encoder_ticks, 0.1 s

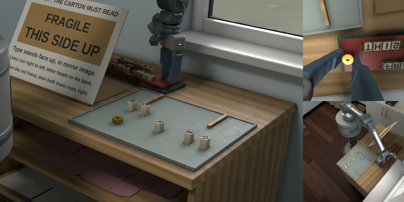R joints -5 71 62 0 47 11, 729 57 39, -1 0 -100, 11 99 0, 29. Torso joints 349. Base. Camera -241 -1151 576, 56 74 -37, 81 -58 6
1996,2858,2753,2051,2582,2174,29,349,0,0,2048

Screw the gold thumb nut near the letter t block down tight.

1998,2865,2736,2048,2587,2520,18,349,0,0,2048
